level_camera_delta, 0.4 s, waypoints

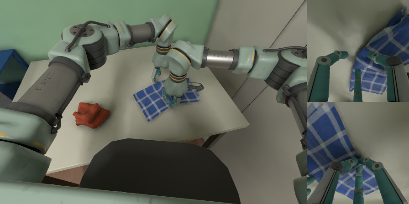R 86 493 367, 0 100 1, -69 0 -73, 0, tips 0 -9 147, 7 5 148, -4 6 145. L 40 474 503, 0 100 0, 97 0 -23, 55, tips 0 35 147, 30 -17 146, -31 -18 146. Base. Camera 1309, 0 80 60, 100 0 0

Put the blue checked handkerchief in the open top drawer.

R500501500500500500539t500531479i464478466m527480472 L499523496t500500500i500500500m500500500 B500500500
